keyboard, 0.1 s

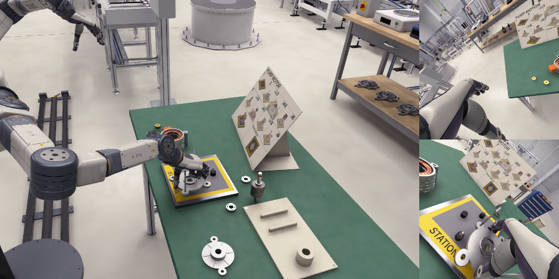R -34 783 903, 4 100 2, 85 -4 53, 91, tips 15 -6 124, 24 100 125, 7 100 125, -10 42 57, -22 41 51. L -466 489 1369, 0 100 0, -71 0 -70, 96, tips 15 12 123, 21 -106 124, 4 -106 125, -13 -107 122, -28 -104 102. Camera 1714, 2 56 83, 100 -4 0

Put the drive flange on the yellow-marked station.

R> d4 r2 w13 q5 x15
